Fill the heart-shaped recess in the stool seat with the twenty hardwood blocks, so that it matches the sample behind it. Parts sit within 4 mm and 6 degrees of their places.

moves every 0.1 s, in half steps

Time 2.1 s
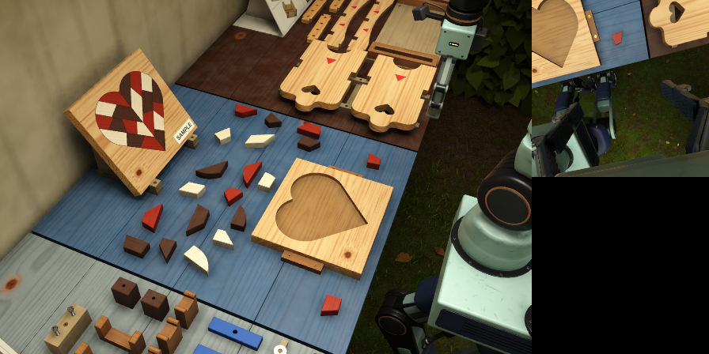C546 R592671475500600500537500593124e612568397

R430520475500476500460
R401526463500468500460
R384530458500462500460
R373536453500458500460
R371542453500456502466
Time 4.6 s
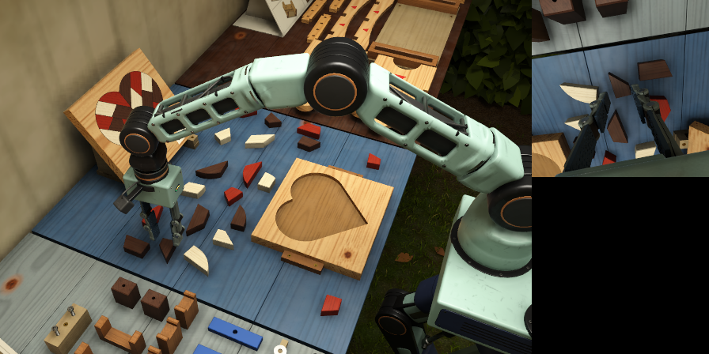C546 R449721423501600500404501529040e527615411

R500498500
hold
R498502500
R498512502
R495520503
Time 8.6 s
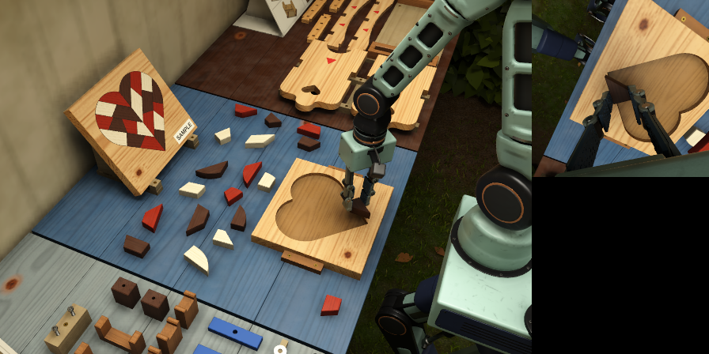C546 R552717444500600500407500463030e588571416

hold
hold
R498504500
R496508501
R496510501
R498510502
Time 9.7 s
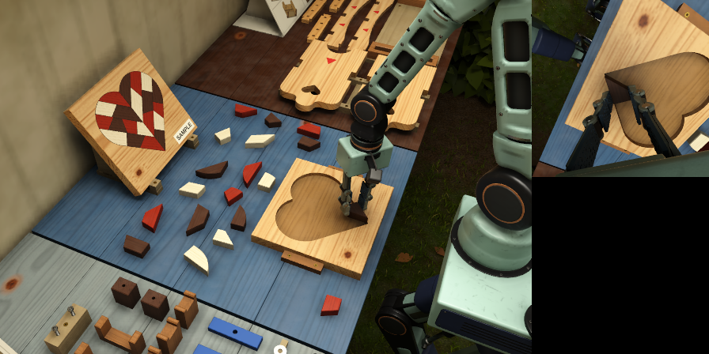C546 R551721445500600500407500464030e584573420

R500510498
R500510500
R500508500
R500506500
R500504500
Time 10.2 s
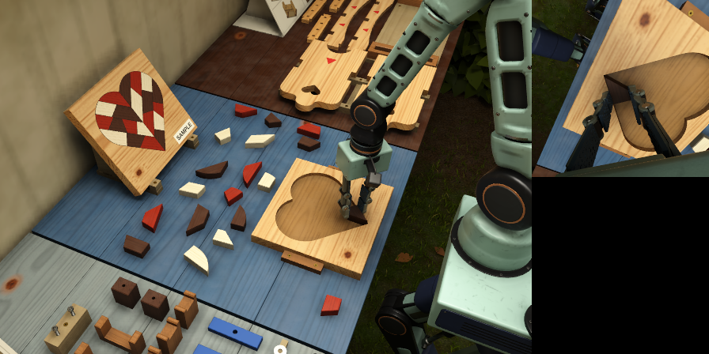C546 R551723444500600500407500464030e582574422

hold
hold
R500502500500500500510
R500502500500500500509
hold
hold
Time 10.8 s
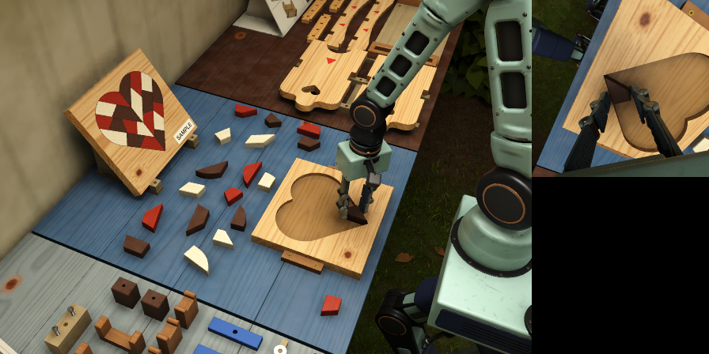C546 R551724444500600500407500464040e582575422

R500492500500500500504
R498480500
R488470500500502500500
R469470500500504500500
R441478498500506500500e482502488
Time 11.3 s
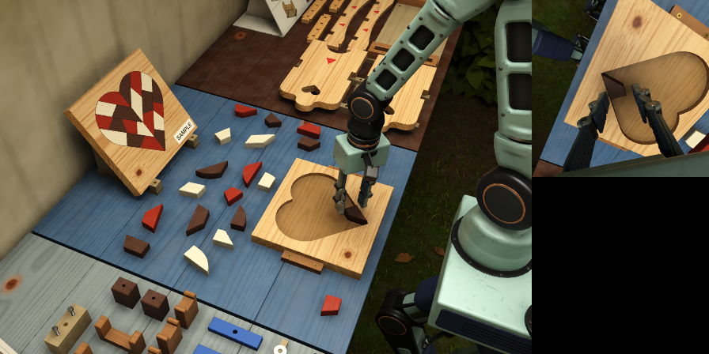C546 R548718444500600500406500465044e584573418

R406488499500512500500e455512501
R378496497500516500500e436524511
R366500497500516500500e427532516
R360500496500516502500e422536512
R362500496500516502500
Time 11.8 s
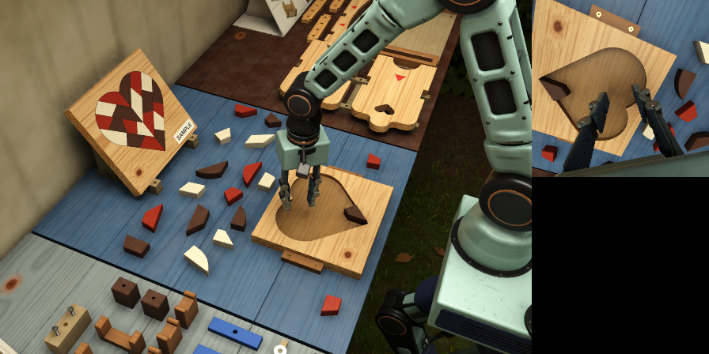C546 R516717443501600500402501478044e567579420

R360500496500518502500
R358502495500518502500
R360502496500518502500
R358500497500518502500
R358500497502516502500
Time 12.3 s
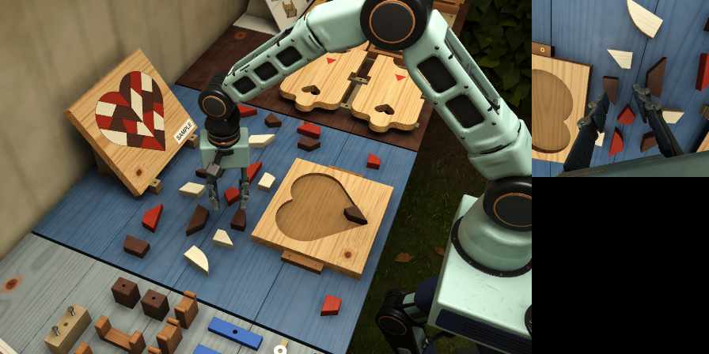C546 R478716442501600499400501495044e545595422

R360500498502516502500
R368500497501516504500
R384502500501514504500
R400504502501512504500
R416510501500510502500
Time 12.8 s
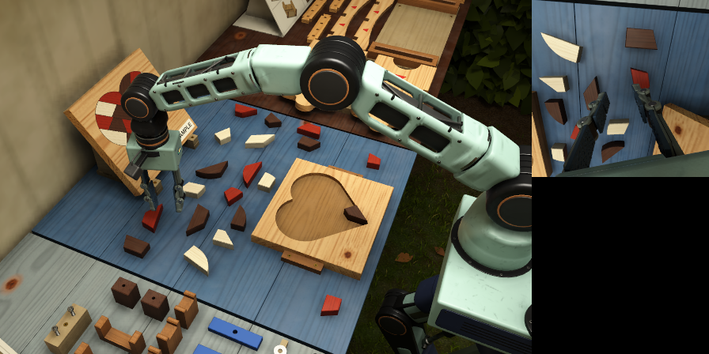C546 R447717441501600500400501508044e526623420

R438518502500508502500
R465522501
R485516501
R495508503
hold
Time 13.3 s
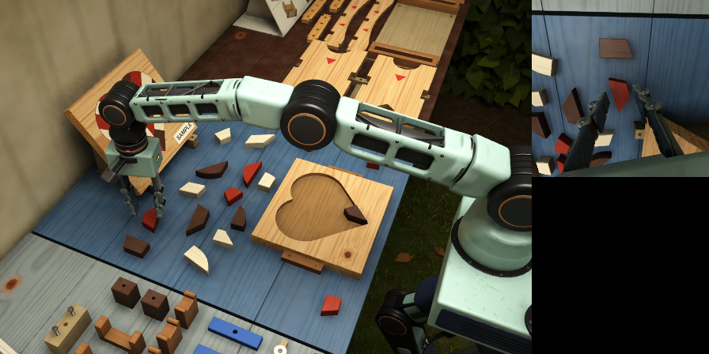C546 R436721441500600500401500512044e520639419

hold
hold
R500510500
R502522502
R502526502
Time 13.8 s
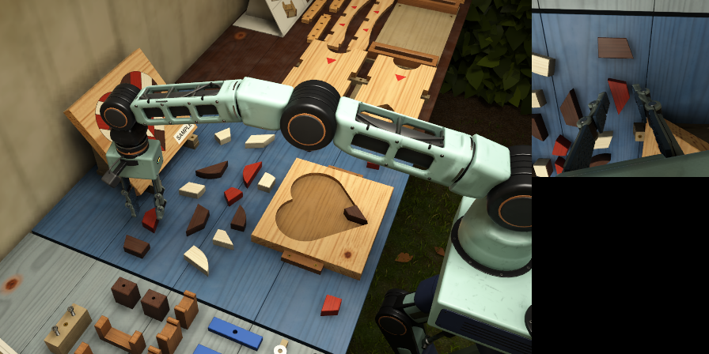C546 R436722441500600500401500512044e520640420

R500520502
R498514500
R498510500
R500506500
R500504500500500500481
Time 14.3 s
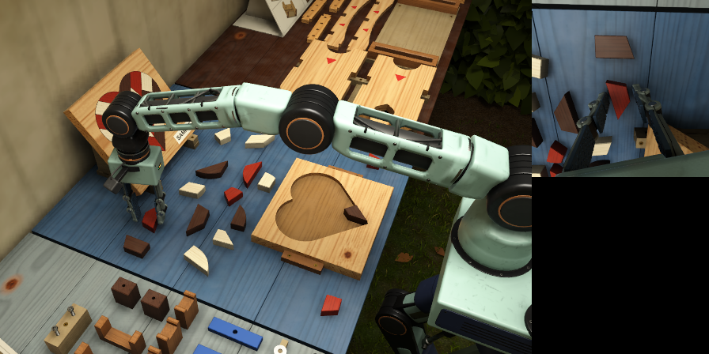C546 R436727441500600500401500512044e520642420

hold
R500500500
hold
R500498500
R502488500500500500493
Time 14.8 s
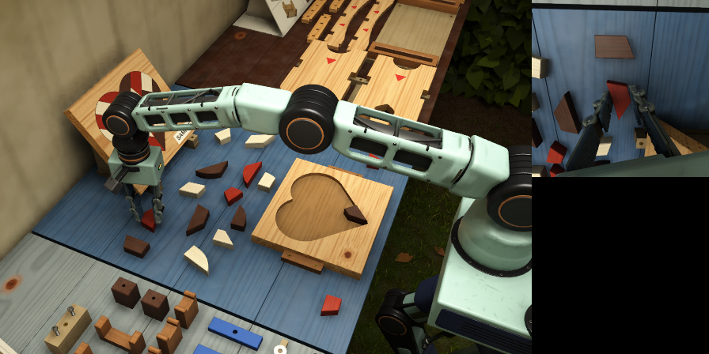C546 R436727441500600500401500512030e520642420

R506474501500502500504
R520462500500506500500
R544460497500512500500
R571462494500520500500
R593466495500526500500e556372485
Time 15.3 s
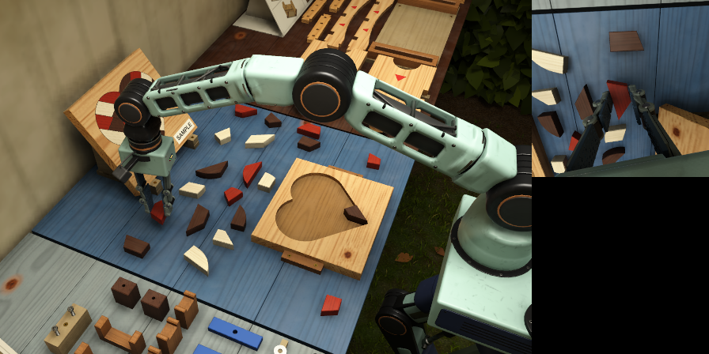C546 R442720441500600500402500519030e526621420

R614474493500530498500
R630482492499534496500
R637490491499536496500
R636496493499538496500
R636500493499538496500
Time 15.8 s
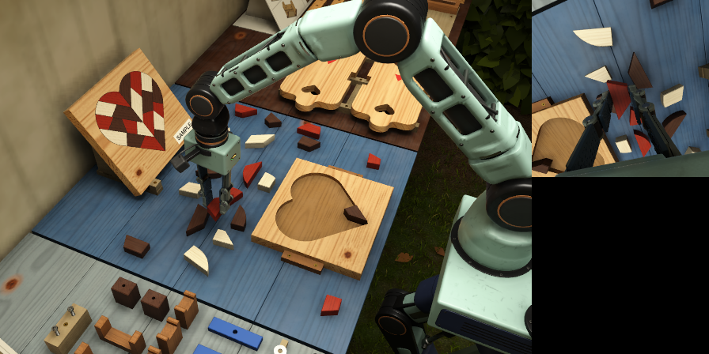C546 R475714439498600500412498548030e546592415

R639502492499538496500
R639502492501538496500
R635502491500538498500
R636502493498538498500
R636500493499538496500
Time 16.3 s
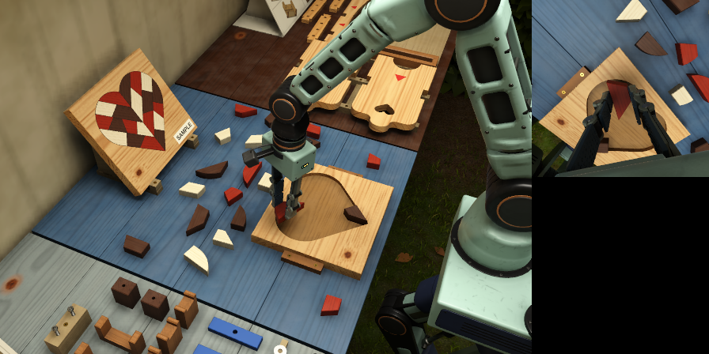C546 R515714437498600501438498578030e567577410

R630500492499536496500
R620500494498532498500
R597506496498526498500
R568510496501520496500
R537512497501510496500
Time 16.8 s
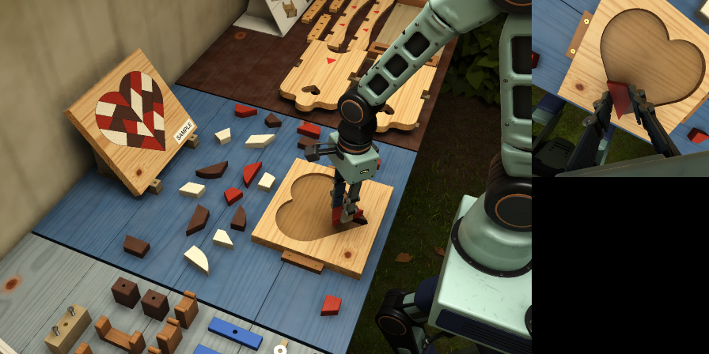C546 R544715436499600501462499592030e582571407

R515512499
R504508501
hold
hold
R500500500500502500500
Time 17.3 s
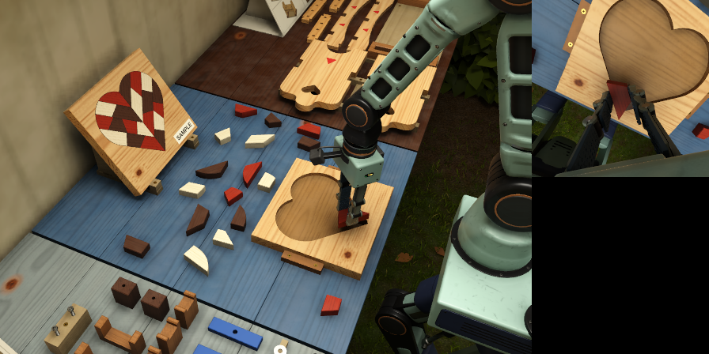C546 R546717436500600500463500593030e581571408

R498504500
R498508500
R498508500
R500508500
R502510500
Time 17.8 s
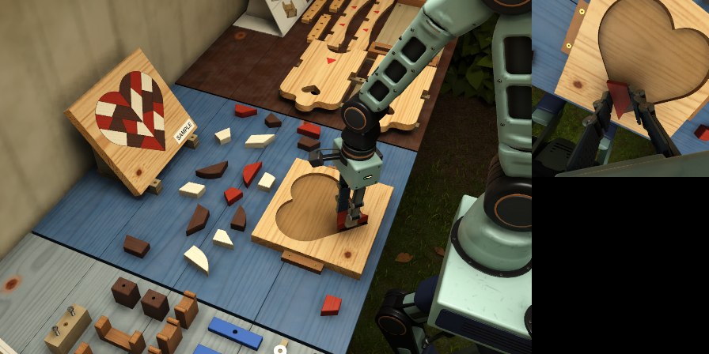C546 R546718436500600500464500593030e580572409

R502510502
R501508504
R501506504
R502506502
R500506500
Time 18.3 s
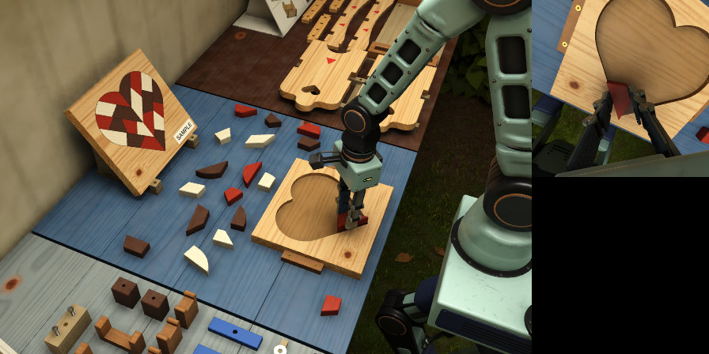C546 R546721437500600500464500593030e577573410

R500508500
R500510500
R500510500
R500508500
R500506500
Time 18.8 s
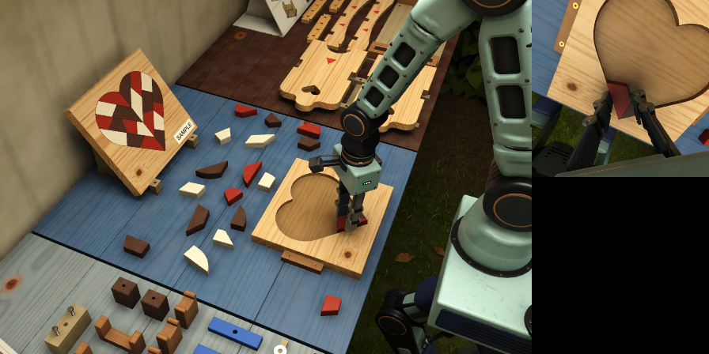C546 R546723437500600500464500593030e575574411

hold
hold
R500502500500500500510
R500502500500500500509
hold
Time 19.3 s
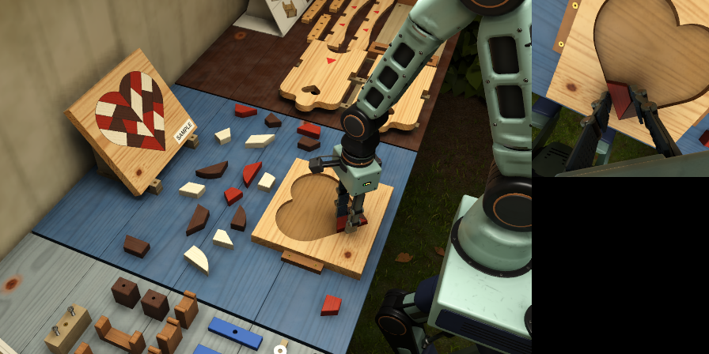C546 R546724437500600500464500593040e575574412

hold
R500494500500500500504
R500482500
R495472505
R482470519500498500500
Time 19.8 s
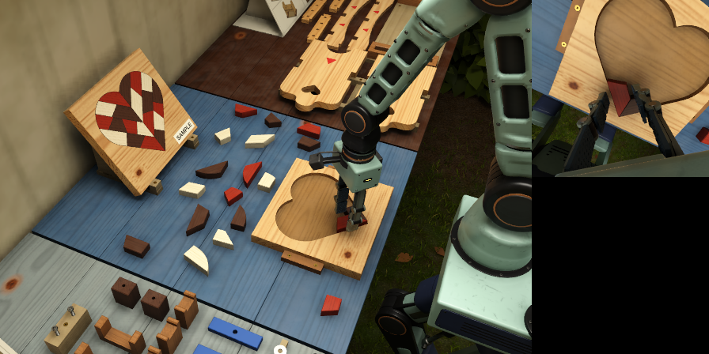C546 R546721437500600500464500593044e578573410

R466476536500496500500
R445486560498496500500e468514518
R429496577498494500500
R416500589500492500500
R413500592502492500500
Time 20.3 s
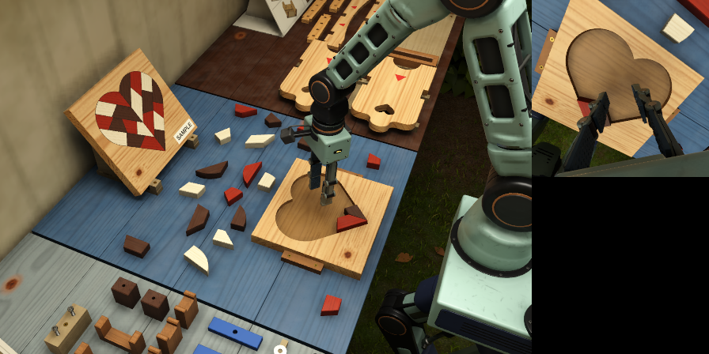C546 R530717454500600499459501591044e569578416

R411500594502494502500
R411502594502494502500
R411500596502492502500
R409500594502492502500
R411500594502492502500
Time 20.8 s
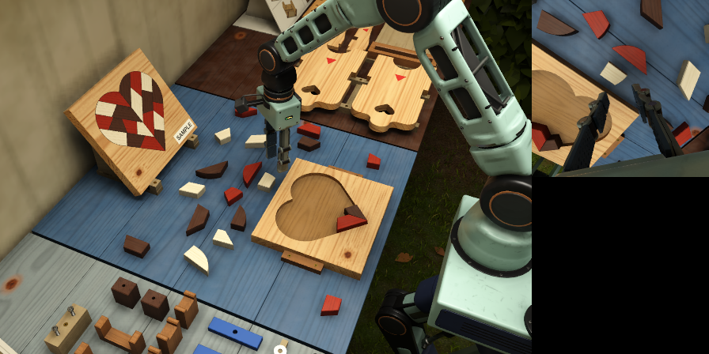C546 R508716477500600499453501588044e554592431

R411502596502492502500
R410502598502492502500
R413500592502494502500
R424502580502494502500
R437502567502494502500
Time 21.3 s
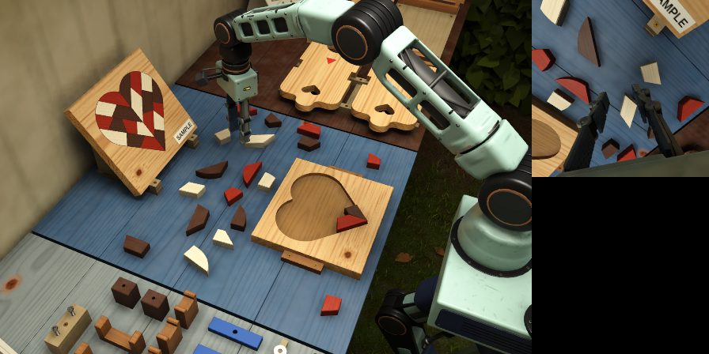C546 R483717503501600499447501585044e542618446

R447506558
R456516546502498502500
R472522529502498502500
R487520514
R493512505
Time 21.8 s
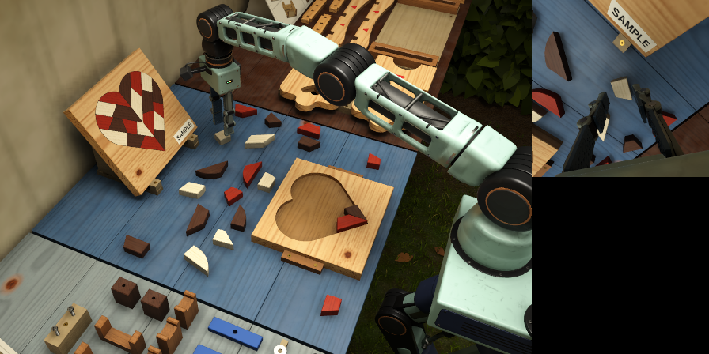C546 R474720513501600499445501583044e538644455

hold
hold
hold
R500510502
R502520502
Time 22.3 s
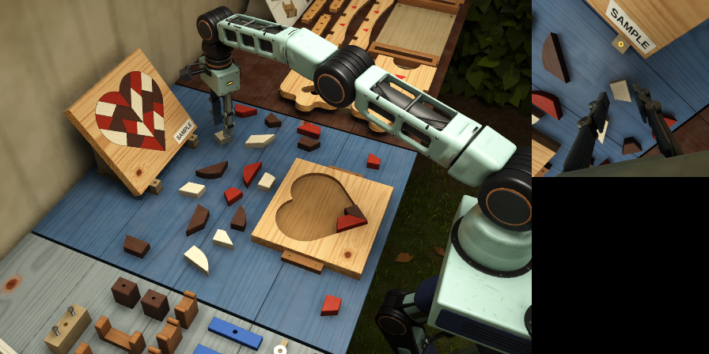C546 R473721514500600500445500583044e538645455

R502526502500498500500
R502522500
R500516500
R500508500
R500504500
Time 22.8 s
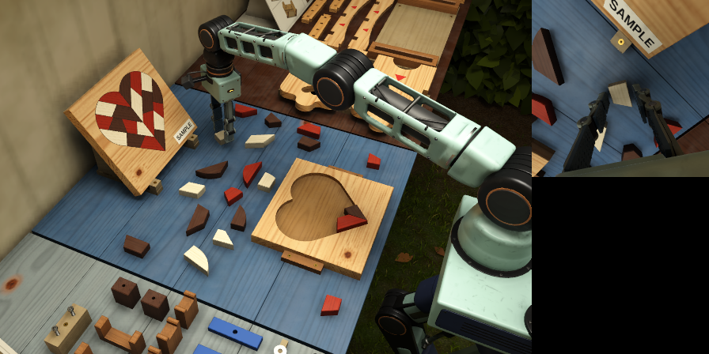C546 R474727514500600500444500583044e538647455

R500502500500500500481
hold
hold
hold
R500498500
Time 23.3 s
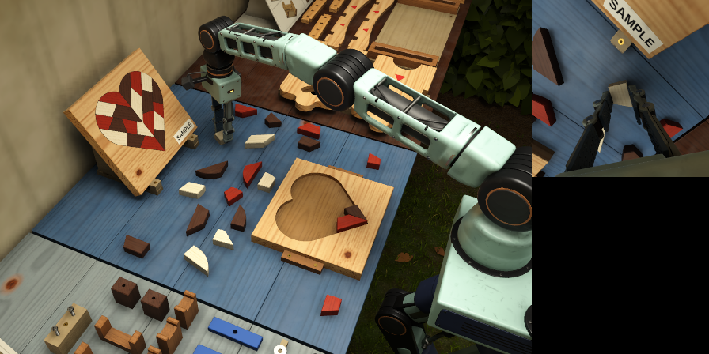C546 R474727514500600500444500583030e538647455

R500486500
R503470496500498500493
R517460487502492500504
R532458472500484500500
R550462457500474500500e520374461
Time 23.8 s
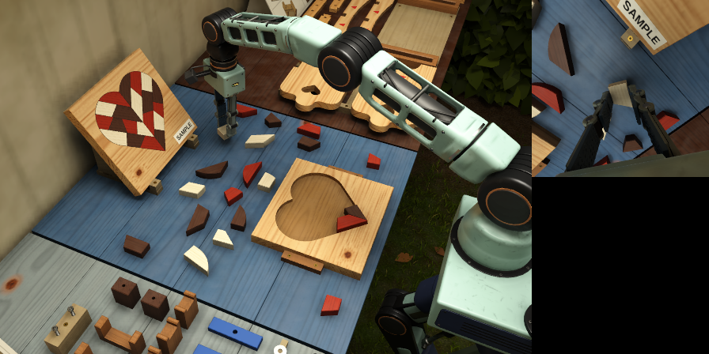C546 R477720511499600500439500579030e540631452

R562470449500468498500
R576476438500462498500
R592484423498452498500
R601492415498448498500
R606496412498446498500
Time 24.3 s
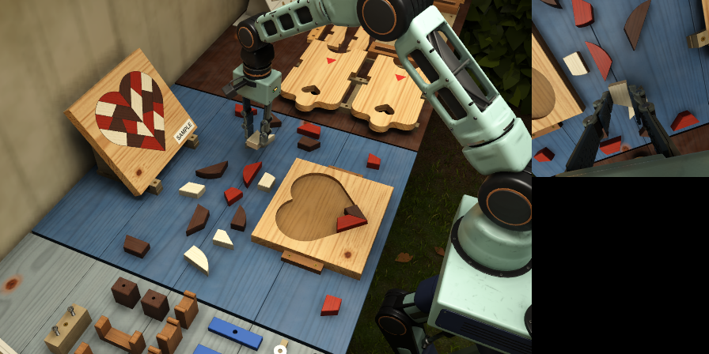C546 R499714493499600501413498549030e553598440

R608500412496446497500
R608502412497446495500
R606502412499446496500
R606500410498444498500
R603500415498446498500
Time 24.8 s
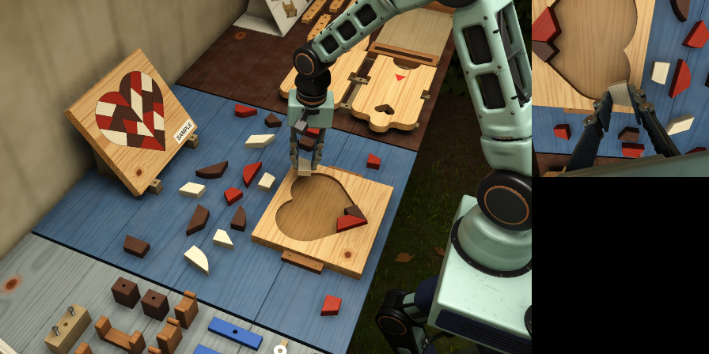C546 R525714472499600501400499505030e573580429

R600502421496450497500
R586504430496456497500
R564508448498468498500
R537512467498480498500
R517514485498490498500
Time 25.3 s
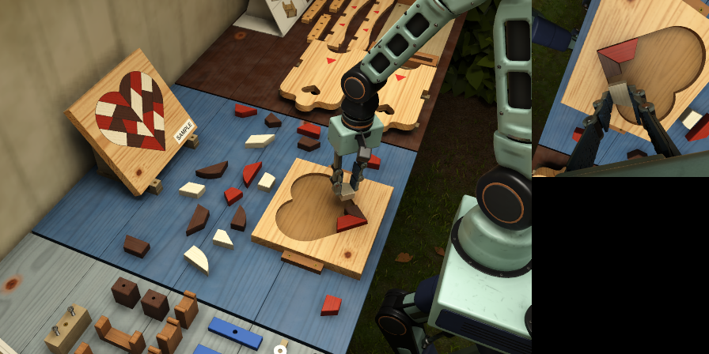C546 R547715454500600501406500466030e585573421

R507510495
hold
R500502500
hold
hold
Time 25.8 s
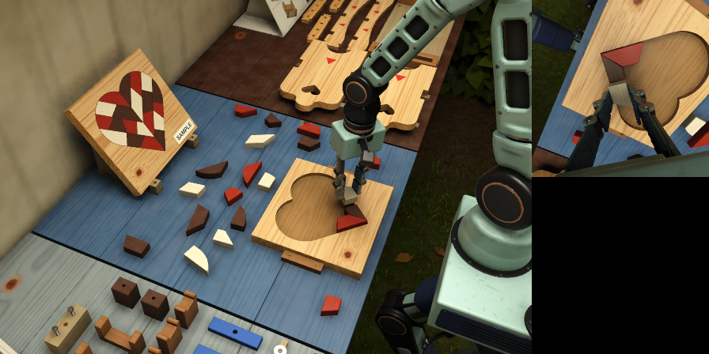C546 R548717453500600500407500463030e584574421

hold
R498504500
R498510500
R500512500
R500510498
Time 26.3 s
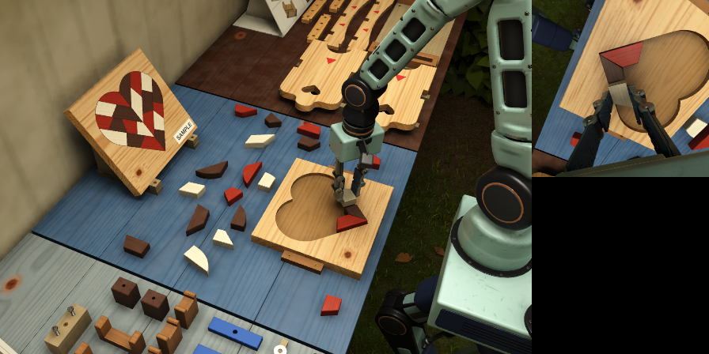C546 R548719453500600500407500463030e583574423

R500508498
R500508498
R502506498
R502506498
R500508500
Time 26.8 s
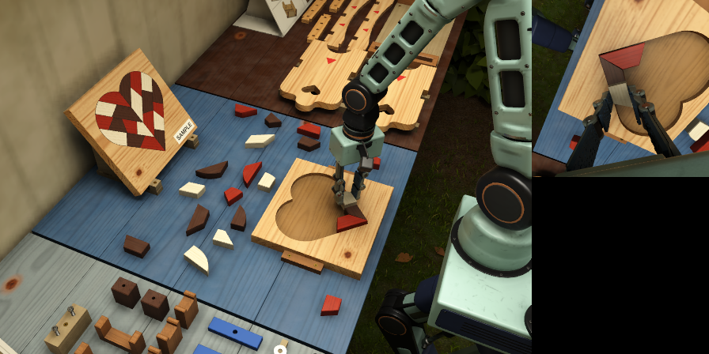C546 R548721452500600500407500463030e582575424

R500508500
R500508500
R500510500
R500510500
R500508500
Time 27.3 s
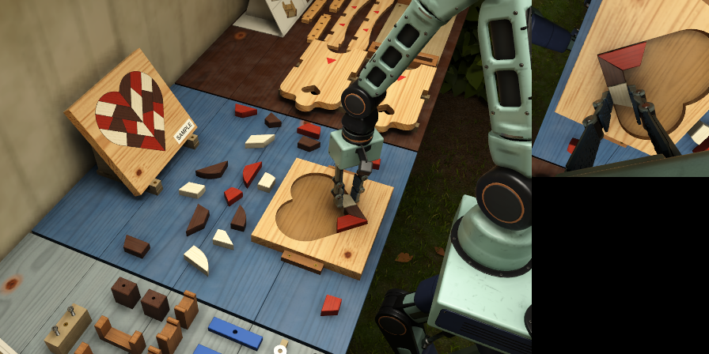C546 R548723452500600500407500463030e580576426

hold
hold
R500502500500500500510
R500502500500500500509
hold
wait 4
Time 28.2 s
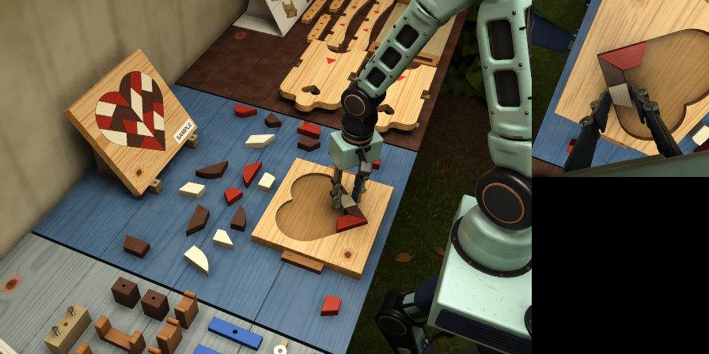C546 R548724452500600500407501463039e580576426

hold
R500494500500500500504
R500482500
R503472507500504500500
R512468521502510502500
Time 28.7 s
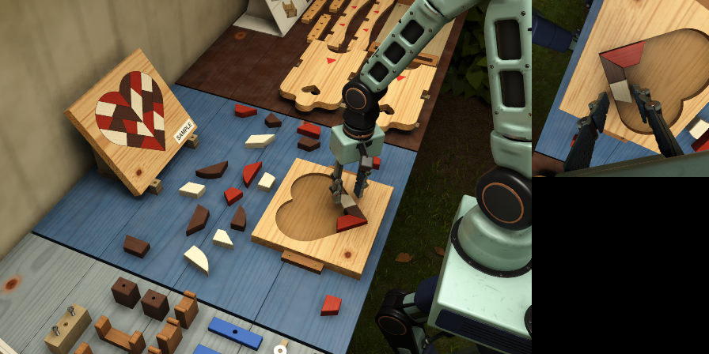C546 R549719453500600500406500466044e582575424

R522476539500518500500
R536488561500530500500e510500510
R545496581500540500500e505506524
R553498591500546500500e507512536
R554500593500546500500e506516540
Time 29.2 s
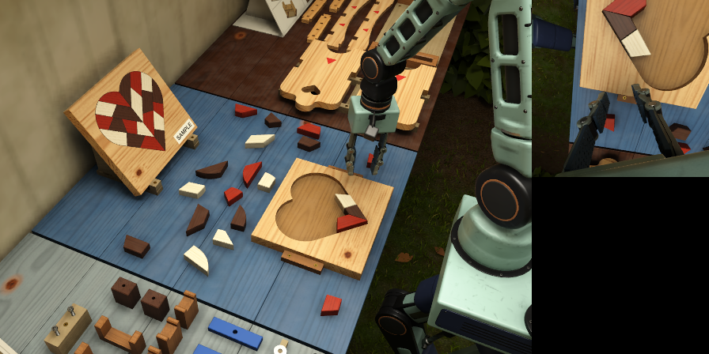C546 R560717473500600500400500499044e586575428

R553502591500544500500
R545506577500538500500
R533514558500528498500
R521520537502518498500
R507518516
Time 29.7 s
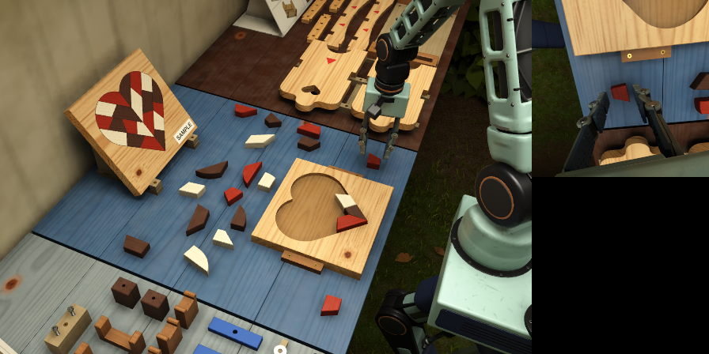C546 R569720489500600500403500526044e587580438

R503514505502502500500
hold
hold
hold
R500510500
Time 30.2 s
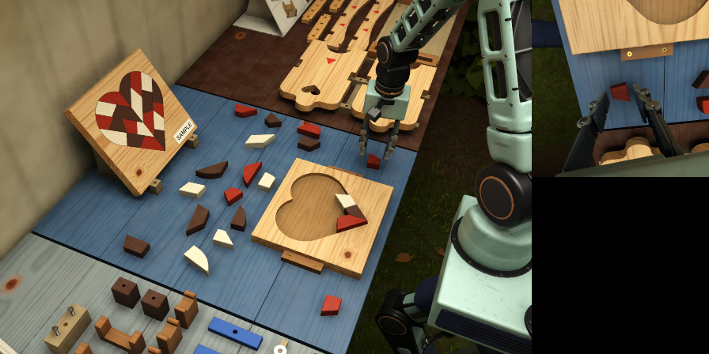C546 R569721489500600500403499526044e587581440

R502522500
R502524498
R500520500500502500500
R500516500
R500510500
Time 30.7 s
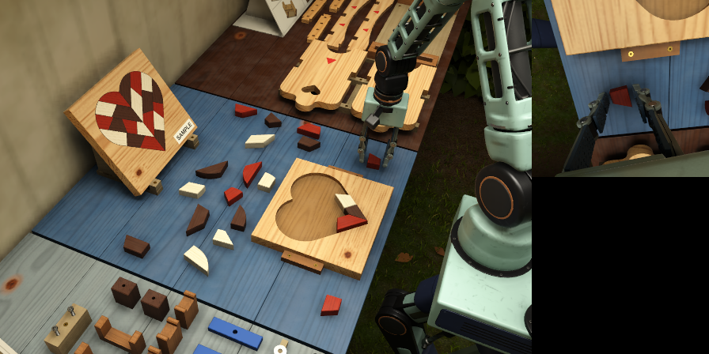C546 R570727489500600500404500527044e585583443

R500504500
R500502500500500500481
hold
hold
hold
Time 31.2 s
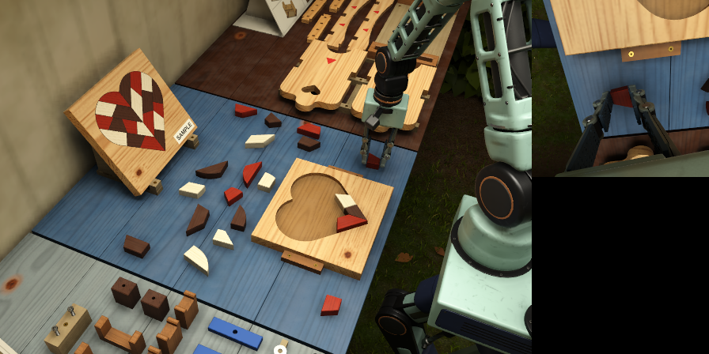C546 R570727489500600500404500527031e585584444

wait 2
R500498500500500500493
R500490500500500500504
R498480500500502500500
R495476495500514500500
R490474488500530500500
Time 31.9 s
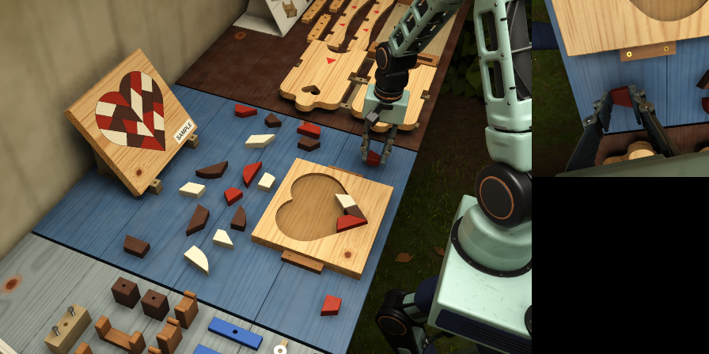C546 R569724489500600500405500531030e586582441

R482474480500550500500
R477472475498568500500
R472474470498580498500
R470476467500586498500
R468478467500588500500
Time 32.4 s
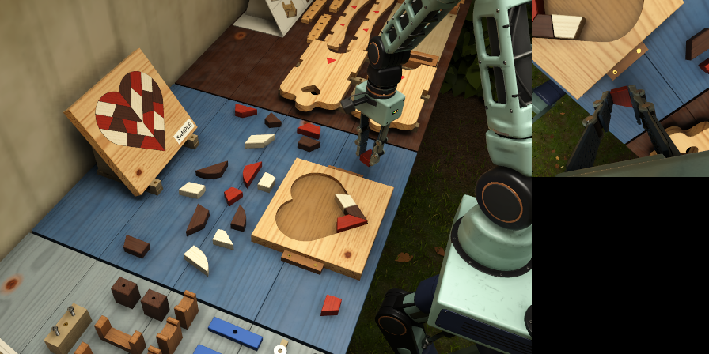C546 R563717482500600501442500582030e581578430

R470482467498588502500
R470490467498588500500
R468496467500588500500e472498466
R468500467500588500500
R470500465500588500500
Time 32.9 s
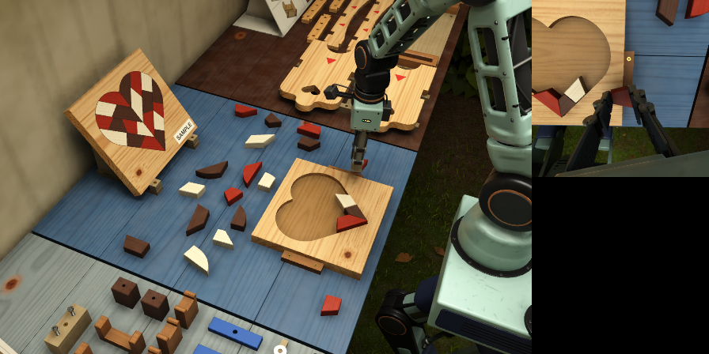C546 R555714474500600501513500599030e575576421

R470500465498588500500
R470500467500586500500
R472502470500584500500
R473502472500576500500
R480506478500558500500
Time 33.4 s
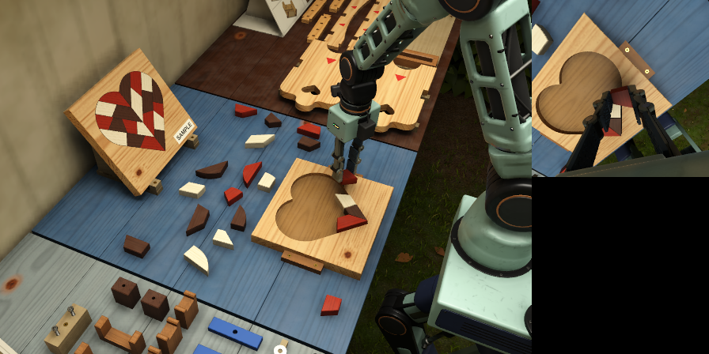C546 R547714465500600501581500559030e569577413

R487510485500540500500
R493512493500520502500
R498510498500508502500
R500506500
hold
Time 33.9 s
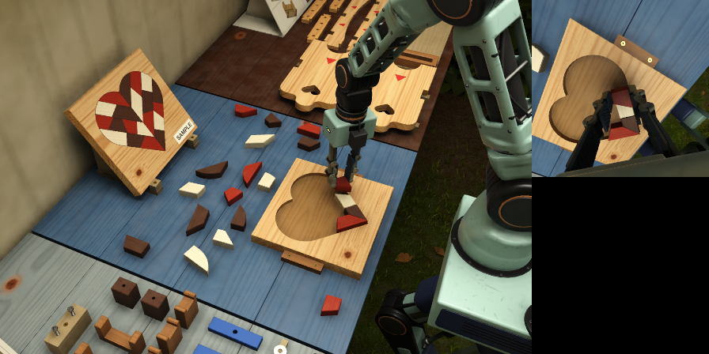C546 R545717462500600501593500536030e567578412

hold
hold
R500502500
R502506500
R504508501
R502510500
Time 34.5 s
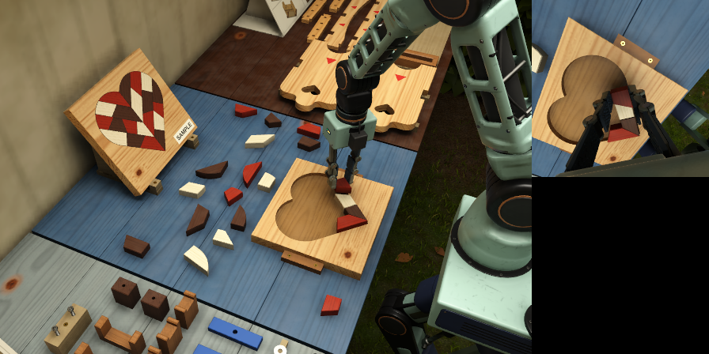C546 R545718462500600501593500537030e566578413

R500510500
R500508498
R500506498
R500506498
R500508498
